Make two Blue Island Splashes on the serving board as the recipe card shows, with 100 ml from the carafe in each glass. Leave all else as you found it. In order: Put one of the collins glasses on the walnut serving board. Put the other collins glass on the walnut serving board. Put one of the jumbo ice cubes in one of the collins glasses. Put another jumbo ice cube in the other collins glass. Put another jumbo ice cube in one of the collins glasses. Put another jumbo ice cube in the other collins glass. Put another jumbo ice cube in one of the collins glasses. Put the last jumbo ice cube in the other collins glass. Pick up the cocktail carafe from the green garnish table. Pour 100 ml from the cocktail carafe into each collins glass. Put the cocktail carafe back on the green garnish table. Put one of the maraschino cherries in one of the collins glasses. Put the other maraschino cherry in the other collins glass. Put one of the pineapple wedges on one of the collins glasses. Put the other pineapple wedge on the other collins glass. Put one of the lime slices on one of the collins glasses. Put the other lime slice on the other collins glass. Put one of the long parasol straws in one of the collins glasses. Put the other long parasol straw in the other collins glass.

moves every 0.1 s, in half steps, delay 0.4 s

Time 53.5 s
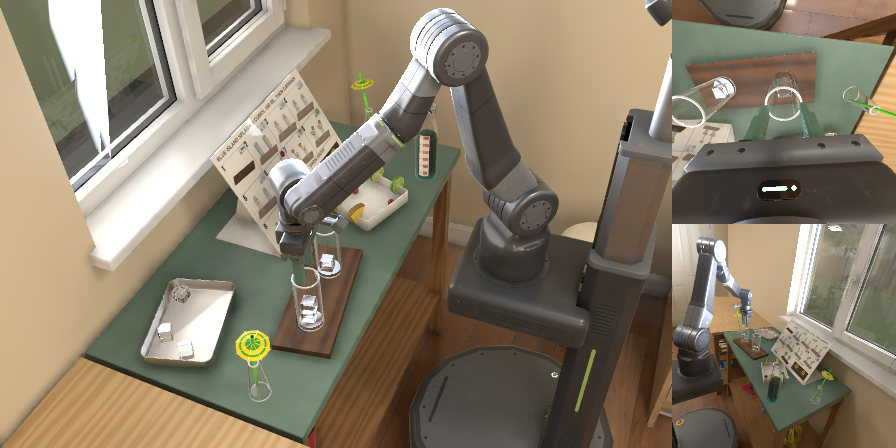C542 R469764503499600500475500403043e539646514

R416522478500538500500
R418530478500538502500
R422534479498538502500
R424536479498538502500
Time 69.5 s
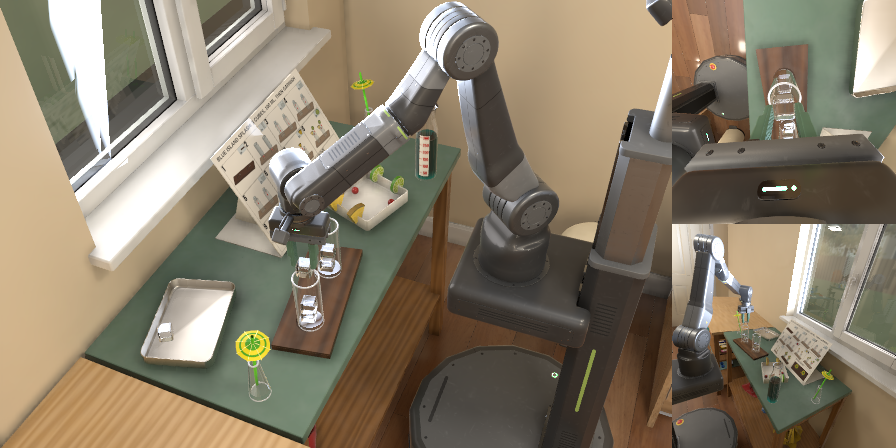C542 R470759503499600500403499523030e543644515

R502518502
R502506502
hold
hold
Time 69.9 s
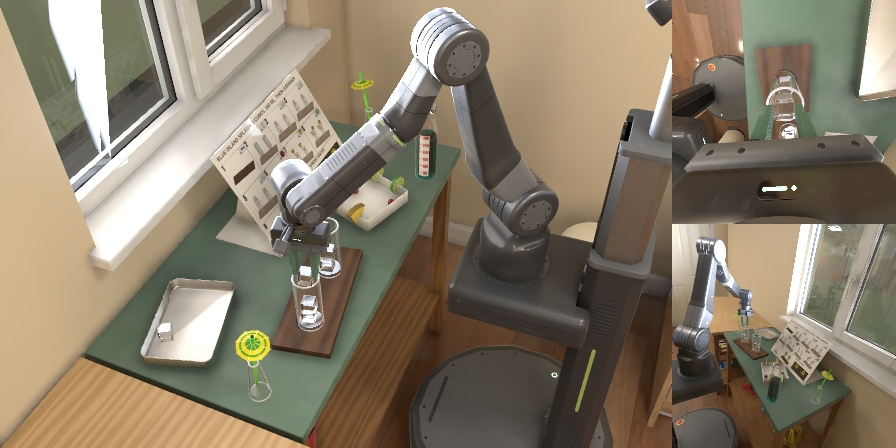C542 R470766503500600500403500524030e540646514

hold
hold
R500486502
R496472501500498500500
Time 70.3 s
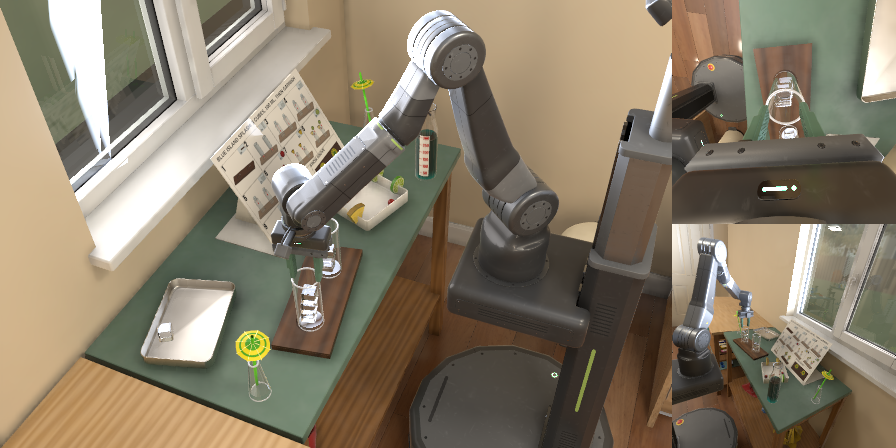C542 R470768503500600500403500523043e538647513

R482472501500488500500
R465478499502478502500
R453486499502470502500
R445490498502464502500
R443496498502462502500
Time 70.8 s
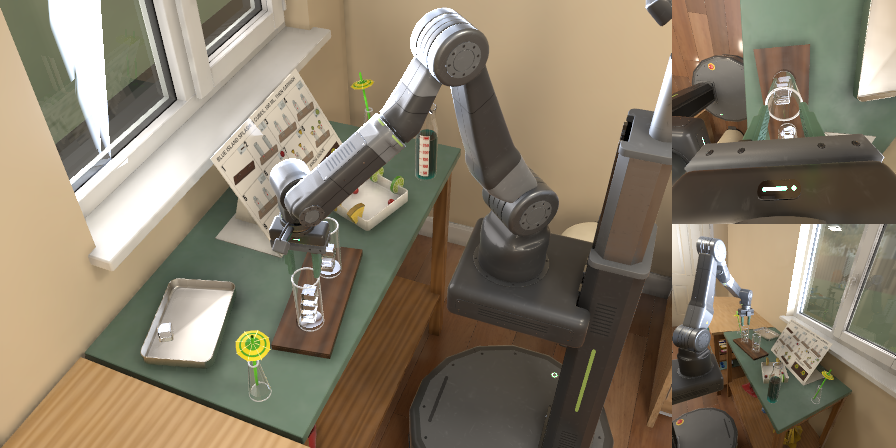C542 R470765503500600500403500523043e539646514

R445500496503462504500
R447506498503464504500
R447510498503464504500
R447516498503462504500
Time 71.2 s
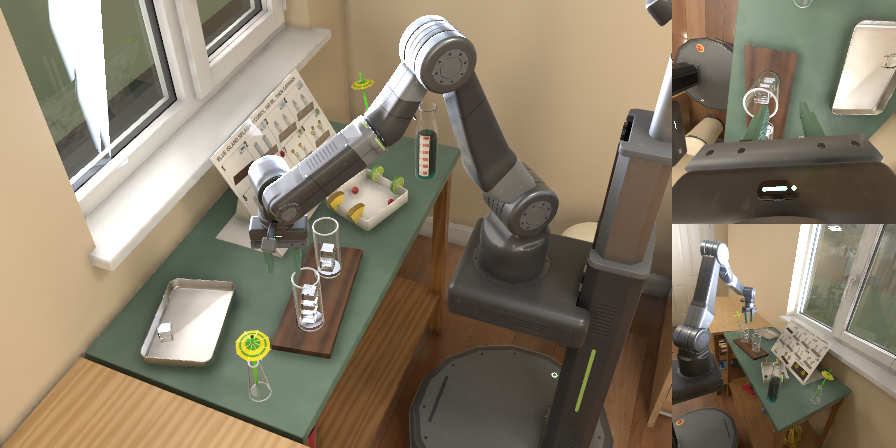C542 R458761503498600501400498498043e535648513

R449518500503462504500
R451520499503464504500
R451520497503464504500
R451520497503462504500
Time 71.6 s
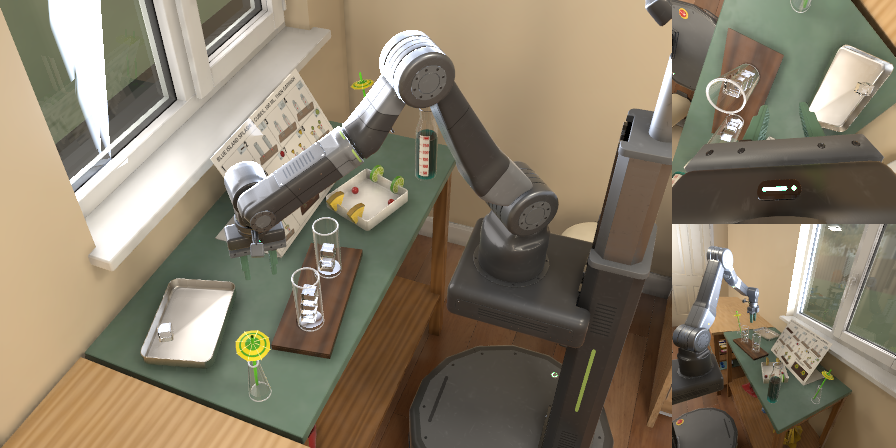C542 R445763502496600503405497470043e526653511

R451520497503462504500
R451520497501464504500
R451520497503464504500
R451518499503464504500
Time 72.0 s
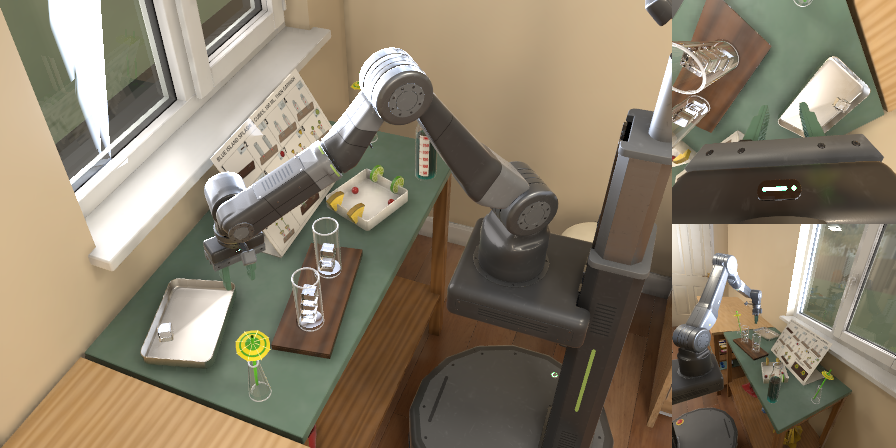C542 R434768501493600503417496444043e517660509

R451518497503462504500
R451520497503462504500
R451522497503464504500
R453520497503464504500
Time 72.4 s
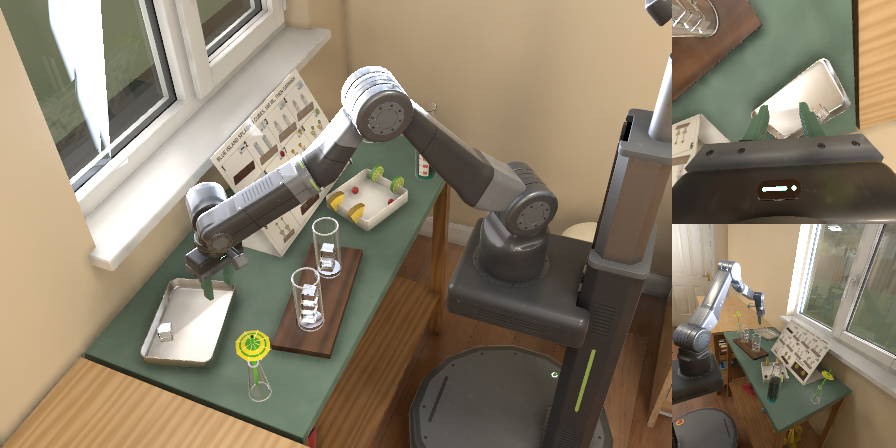C542 R423773501490599503437496423043e509667508

R453520499503464504500
R453520499503464504500
R453520499503462504500
R453520497503462506500
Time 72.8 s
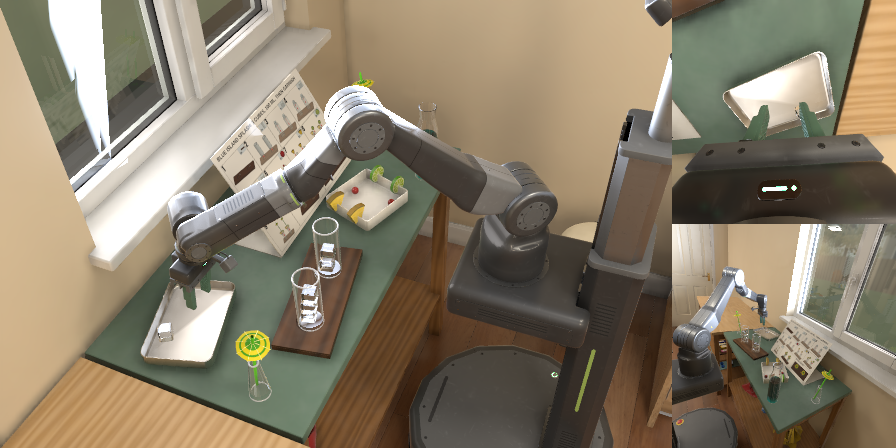C542 R413777500488599502458497409043e501676507

R455520497501464506500
R457520496501464504500
R459522498503468504500
R474524500502478502500
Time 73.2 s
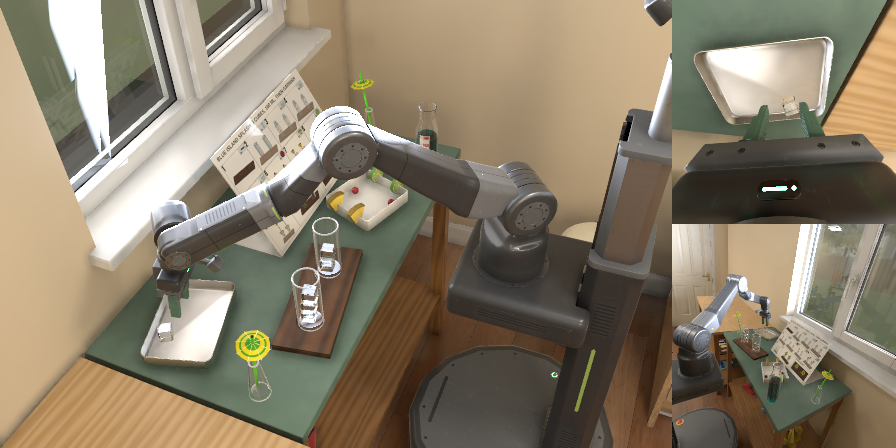C542 R400783499485599500489498401043e494685506

R488522500500490502500
R496514501500496502500
hold
hold
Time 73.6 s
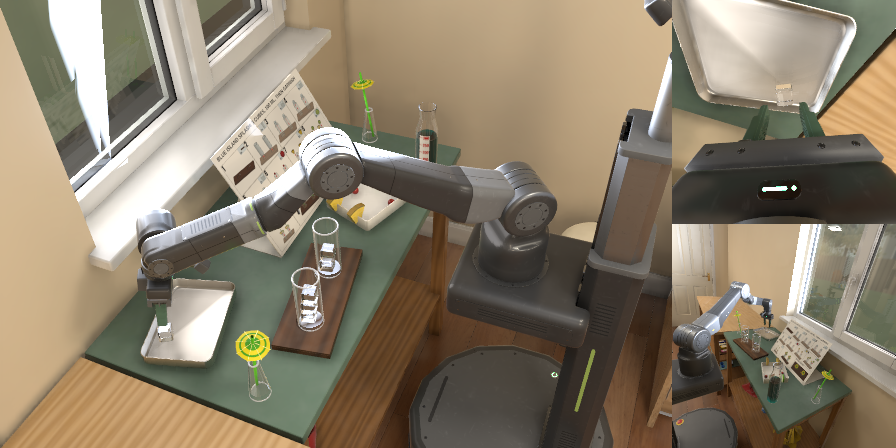C542 R391788499483599497514500401043e488696506

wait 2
R502508500500502500500
R502518500500506500500
R504530499500508500500
R504534499498506500500
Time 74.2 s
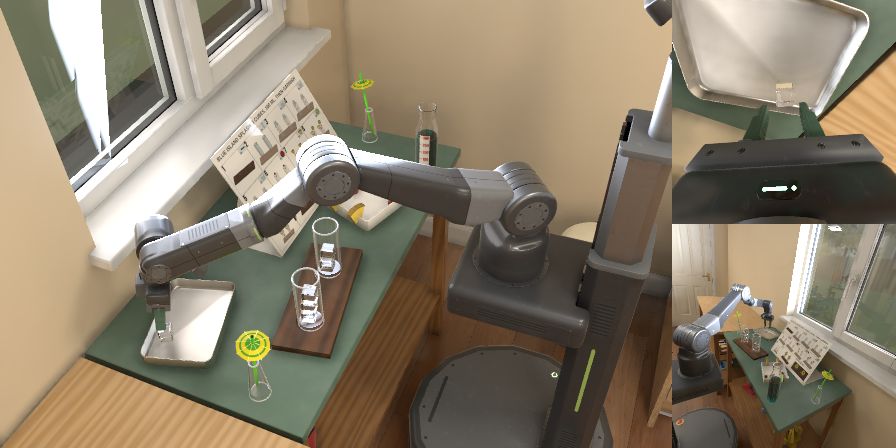C542 R389791499483598497518500402043e486700506

R502532500
R502524502
hold
R502500502500500502497
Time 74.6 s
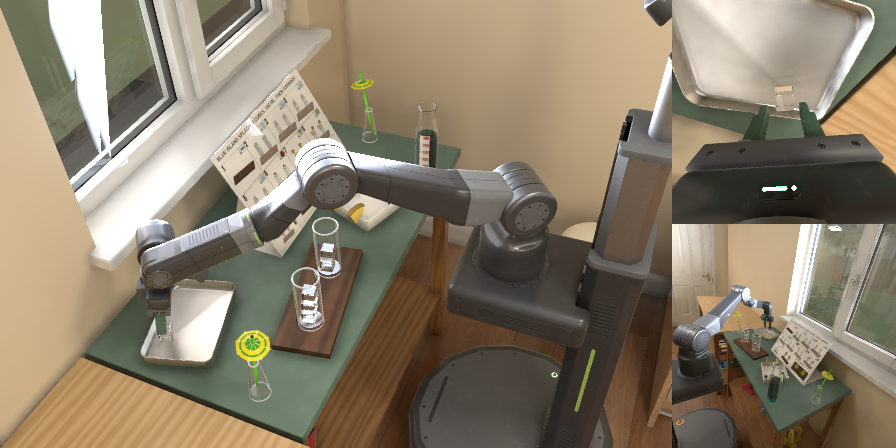C542 R389794498483599498515500401043e485702505

R502498502
R502500500
hold
R504498499500500500497
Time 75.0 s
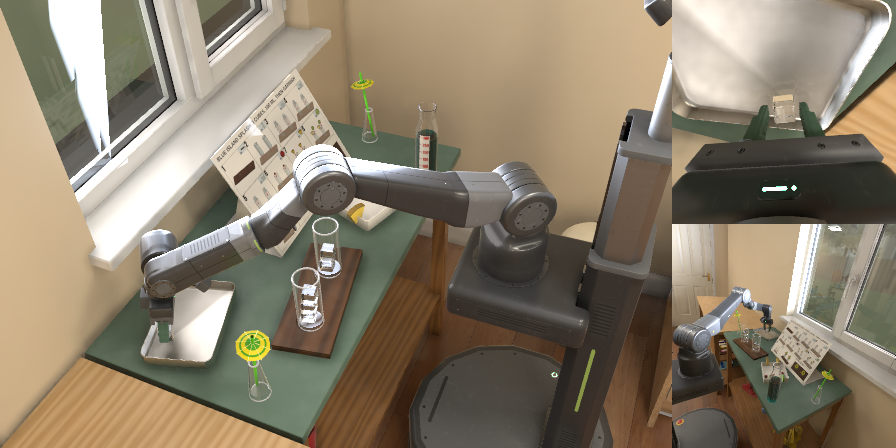C542 R390801498483599497513499401043e484705505

hold
R502496502500500500497
hold
R502498502500500500497
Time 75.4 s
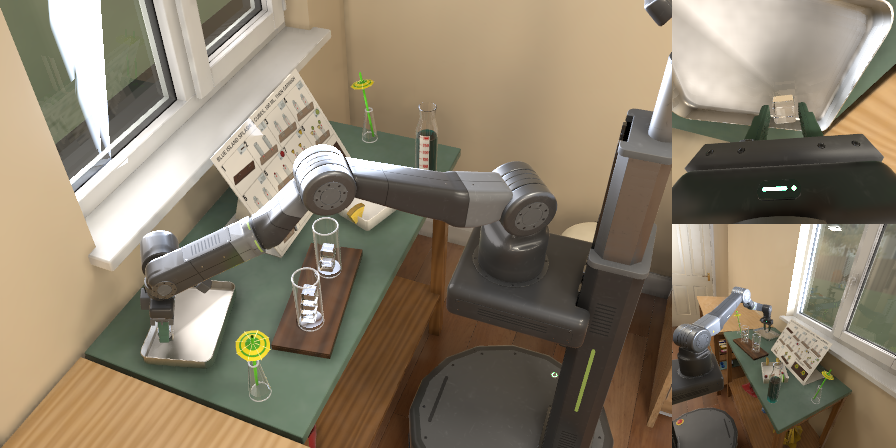C542 R389801498482598497513500401040e484705505

hold
R502498502500500500497
hold
R502494500500500500497
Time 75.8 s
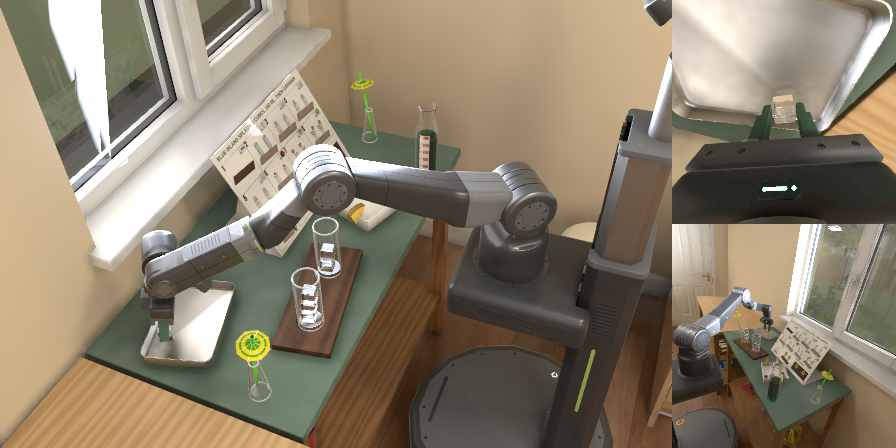C542 R390801498483598498513500401034e484705505

R502480500
R504466501500500500497
R513458506500502500500
R526456512500504500500
